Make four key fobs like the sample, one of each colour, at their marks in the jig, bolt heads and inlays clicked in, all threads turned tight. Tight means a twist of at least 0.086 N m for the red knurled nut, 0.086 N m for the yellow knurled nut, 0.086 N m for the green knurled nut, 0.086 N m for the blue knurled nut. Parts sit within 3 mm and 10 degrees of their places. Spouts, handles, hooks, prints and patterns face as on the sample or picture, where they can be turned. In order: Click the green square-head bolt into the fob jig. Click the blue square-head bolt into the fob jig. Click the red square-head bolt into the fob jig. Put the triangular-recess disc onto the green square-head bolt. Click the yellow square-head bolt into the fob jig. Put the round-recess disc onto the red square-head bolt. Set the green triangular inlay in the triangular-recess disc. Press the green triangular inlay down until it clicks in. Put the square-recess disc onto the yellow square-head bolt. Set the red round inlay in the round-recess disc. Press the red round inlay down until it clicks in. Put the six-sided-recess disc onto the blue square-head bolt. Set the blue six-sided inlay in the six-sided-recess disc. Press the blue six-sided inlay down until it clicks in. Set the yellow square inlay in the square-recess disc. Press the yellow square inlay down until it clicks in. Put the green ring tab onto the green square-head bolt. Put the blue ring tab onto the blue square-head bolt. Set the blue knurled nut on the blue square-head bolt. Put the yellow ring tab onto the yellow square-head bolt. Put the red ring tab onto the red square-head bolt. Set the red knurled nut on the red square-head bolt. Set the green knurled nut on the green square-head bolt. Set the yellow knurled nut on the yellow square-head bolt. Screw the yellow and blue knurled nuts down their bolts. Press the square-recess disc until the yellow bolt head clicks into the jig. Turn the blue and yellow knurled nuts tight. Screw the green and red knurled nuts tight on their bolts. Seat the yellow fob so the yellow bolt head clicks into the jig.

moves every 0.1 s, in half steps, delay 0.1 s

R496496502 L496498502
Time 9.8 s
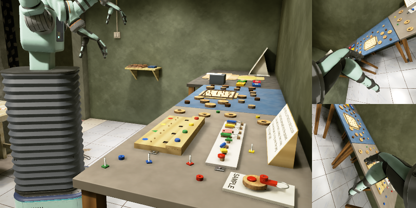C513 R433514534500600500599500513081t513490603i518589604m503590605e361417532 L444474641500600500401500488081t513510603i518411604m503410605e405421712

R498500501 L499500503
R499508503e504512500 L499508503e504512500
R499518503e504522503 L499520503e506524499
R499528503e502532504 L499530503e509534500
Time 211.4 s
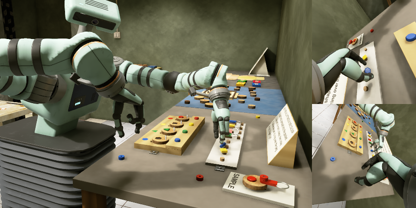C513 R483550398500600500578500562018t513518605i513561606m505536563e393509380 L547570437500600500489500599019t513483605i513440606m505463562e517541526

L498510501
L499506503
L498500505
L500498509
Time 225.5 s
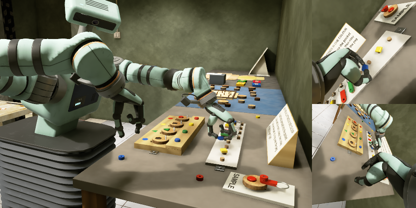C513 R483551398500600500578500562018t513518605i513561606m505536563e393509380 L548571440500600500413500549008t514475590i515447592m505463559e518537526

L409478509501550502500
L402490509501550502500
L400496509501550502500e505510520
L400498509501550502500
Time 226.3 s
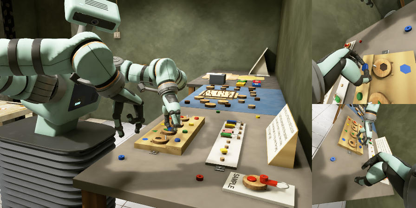C513 R483550398500600500578500562018t513518605i513561606m505536563e393509380 L509567443501600500467500594008t514475590i515447592m505463559e521540534

L470520503499522503500
L486512503
hold
L499498503
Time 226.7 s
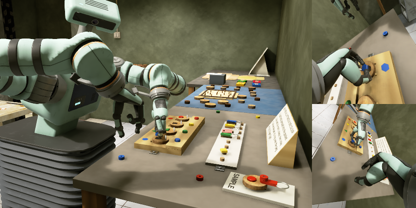C513 R483551398500600500578500562018t513518605i513561606m505536563e393509380 L501571443500600500483500599008t514475590i515447592m505463559e520545535

L499498503500500500500
hold
L499498503500502500500
L499500503500504500500
L499500503
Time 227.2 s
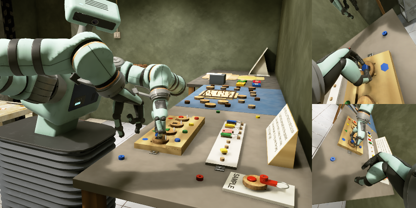C513 R483550398500600500578500562018t513518605i513561606m505536563e393509380 L501571443500600500484500599008t514475590i515447592m505463559e520545535

L499502503
L499504503
L499504503
hold
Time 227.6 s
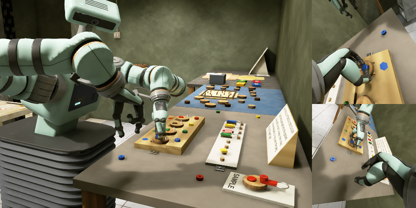C513 R483550398500600500578500562018t513518605i513561606m505536563e393509380 L501572443500600500485500599008t514475590i515447592m505463559e520546535

hold
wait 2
Lt499500500i500501500
Lt500501500i500499500
Lt500502500i500498500
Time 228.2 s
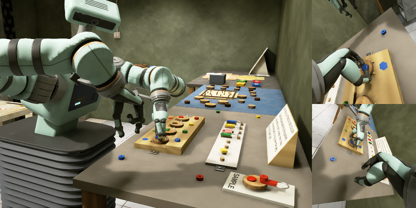C513 R483550398500600500578500562018t513518605i513561606m505536563e393509380 L501573443500600500485500599008t514476590i515447592m505463559e520546535

Lt500503500i500497500
Lt500503500i500497500
Lt500504500i499495500m500500501
Lm500500502
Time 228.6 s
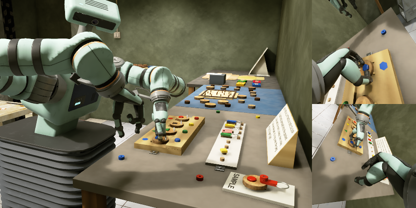C513 R483550398500600500578500562018t513518605i513561606m505536563e393509380 L501573443500600500485500599014t514479590i515443592m505463559e520546535

Lm500500503
hold
L499492503
L498486501i500499500
L499482494
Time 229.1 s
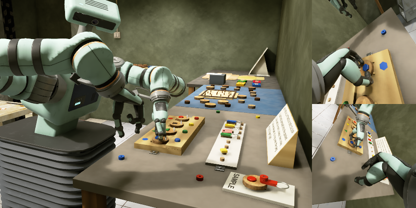C513 R483551398500600500578500562018t513518605i513561606m505536563e393509380 L501572443500600500485500599017t514481590i514441592m505463562e520546535

L499484485
L501490479
L500494482
L499496489
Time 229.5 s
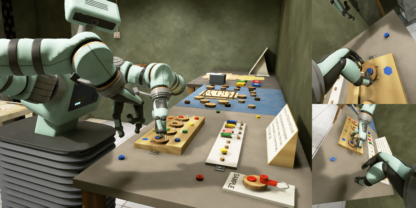C513 R483550398500600500578500562018t513518605i513561606m505536563e393509380 L502570440500600500485500599017t514481590i514440592m505463562e519544532

hold
hold
hold
L499498503
L498500501
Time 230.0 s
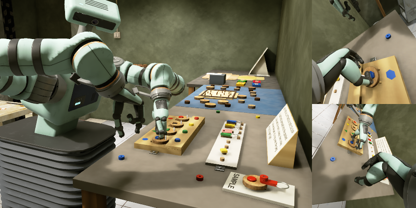C513 R483550398500600500578500562018t513518605i513561606m505536563e393509380 L502570438500600500485500599017t514481590i514440592m505463562e519544530

L498502501
L499502503
L499502503
L499504503
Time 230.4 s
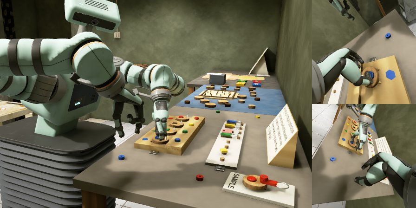C513 R483551398500600500578500562018t513518605i513561606m505536563e393509380 L502571438500600500485500599017t514481590i514440592m505463562e518545530

L499508503
L499510503
L498512501t500500501
L498516501
